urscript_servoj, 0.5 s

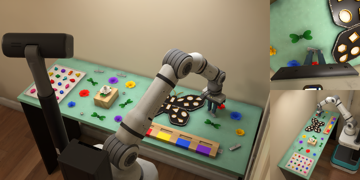R joints 21 48 87 0 45 -1, 631 -216 35, 0 -1 -100, 33 95 -1, 17. Torso joints 462. Base. Camera -612 -449 1267, 66 36 -66, 44 -90 -5
servoj([0.3593, 0.8306, 1.5269, -0.0070, 0.7776, -0.0228])
rq_move(215)
set_torso([0.462])
set_base([0.000, 0.000, 0.0000])

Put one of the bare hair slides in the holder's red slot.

servoj([0.3580, 0.8340, 1.5216, -0.0152, 0.7868, -0.0158])
rq_move(254)
set_base([0.000, 0.000, -0.0001])
